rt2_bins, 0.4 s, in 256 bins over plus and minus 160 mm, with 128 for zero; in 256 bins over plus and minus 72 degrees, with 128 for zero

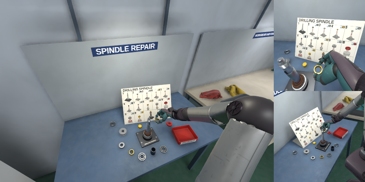R 560 54 134, -14 56 -82, 97 24 0, 17, tips 15 25 125, 16 67 125, 7 45 62, -10 43 56, -22 41 51. Base. Camera 30 160 765, 81 7 -58, 8 -100 0

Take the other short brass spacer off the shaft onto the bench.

0 128 108 65 128 129 124 252 128 128 128 128 128 128 128 128 128 128 128 128 128 128 128 128 128 128
